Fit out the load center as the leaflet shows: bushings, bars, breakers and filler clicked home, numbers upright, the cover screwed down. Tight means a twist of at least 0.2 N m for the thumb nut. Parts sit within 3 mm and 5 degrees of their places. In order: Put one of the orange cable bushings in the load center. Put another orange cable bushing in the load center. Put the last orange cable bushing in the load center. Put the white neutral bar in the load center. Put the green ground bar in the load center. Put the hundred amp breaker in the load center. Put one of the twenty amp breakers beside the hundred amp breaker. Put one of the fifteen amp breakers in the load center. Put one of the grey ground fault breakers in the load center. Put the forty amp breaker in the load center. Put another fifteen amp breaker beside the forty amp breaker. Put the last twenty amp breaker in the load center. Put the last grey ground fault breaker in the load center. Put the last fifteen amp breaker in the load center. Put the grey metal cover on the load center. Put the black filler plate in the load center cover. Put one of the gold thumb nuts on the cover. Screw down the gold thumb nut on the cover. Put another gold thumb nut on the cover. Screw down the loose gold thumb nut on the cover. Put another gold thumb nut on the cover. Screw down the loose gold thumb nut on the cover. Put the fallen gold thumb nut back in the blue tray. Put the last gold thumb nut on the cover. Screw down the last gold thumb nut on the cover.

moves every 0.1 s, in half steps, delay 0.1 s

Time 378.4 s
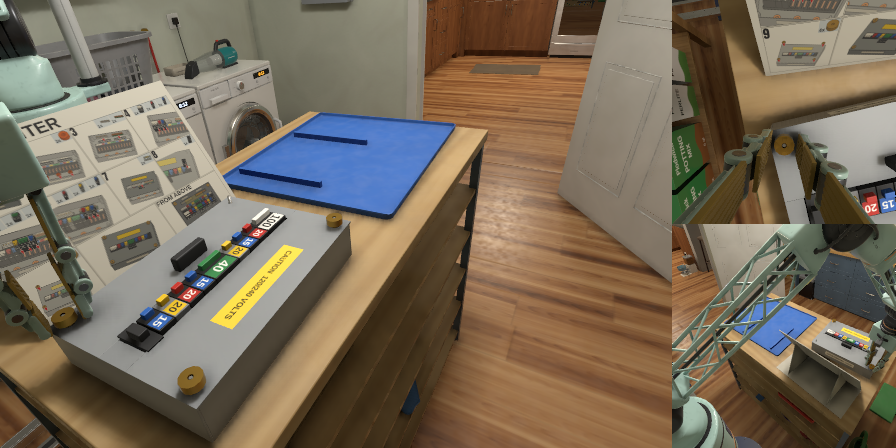C534 R406581338500600501570499572035e359415408

R499498502500416500500
R500500500501418498500
R500502500501416498500
R500500500500416500500
R500498500498416499500
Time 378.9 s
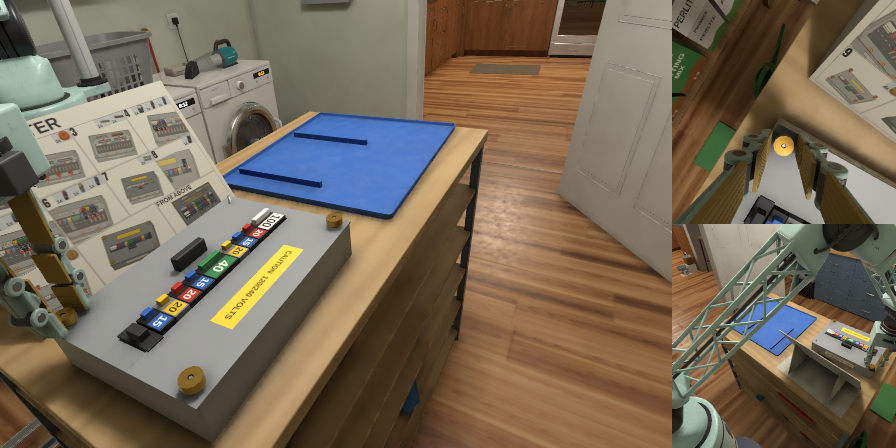C534 R405581338501600501501499600035e358415408

R500500500500418500500
R498500499500418500500
R501500498500416500500
R500500500501436498500
R500498500501470498500
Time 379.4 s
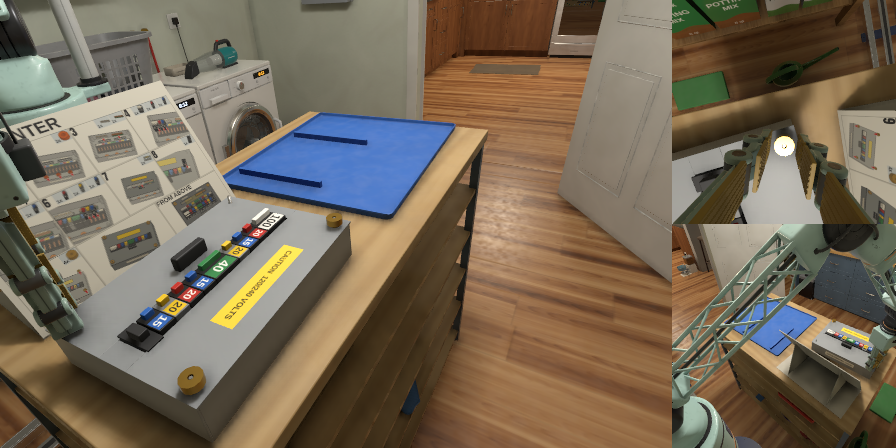C534 R406581338500600501433499574035e359415408

hold
hold
R499500502498502499465
hold
R500500500500500500500
